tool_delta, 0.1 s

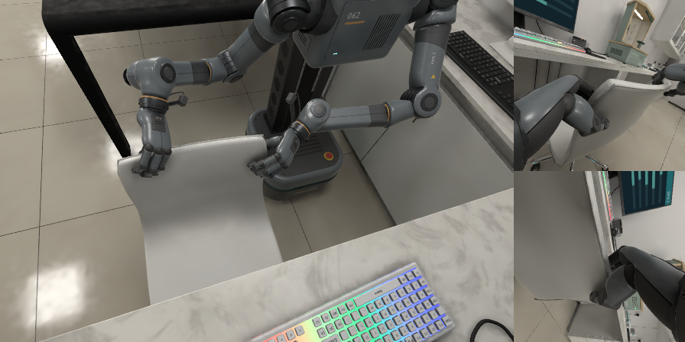R -206 609 338, -47 76 -45, 51 -19 -84, 23, tips 15 23 123, 25 63 125, 6 61 124, -13 57 121. L 60 655 403, -85 52 -12, -3 18 98, 24, tips 17 -27 124, 25 -67 124, 6 -67 124, -14 -64 121. Camera 1353, 9 87 49, 99 -11 0

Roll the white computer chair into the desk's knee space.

R500534508502499502485t497530490i498478491m500495498r500498499 L489472494502500498485t503471490i499515495m500509497r500505499
